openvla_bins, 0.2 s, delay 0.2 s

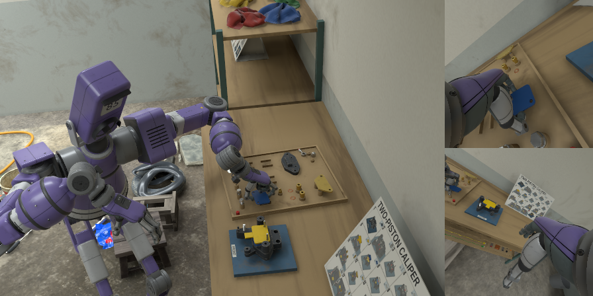R -229 229 1359, 8 83 56, 99 1 -16, 96, tips 15 -12 123, 21 106 124, 4 106 125, -13 107 122. L 139 185 1833, 6 83 55, -97 18 -16, 31, tips 15 -15 109, 15 -79 111, 6 -44 74, -10 -41 65. Base. Camera 2014, -7 -83 -55

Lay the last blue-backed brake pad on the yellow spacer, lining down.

128 128 128 128 128 128 255 128 128 128 128 128 128 128 128 128 128 128 128 127 121 124 128 128 128 41 128 128 128 128 128 128 128 128 127 128 128 127 128 128 128
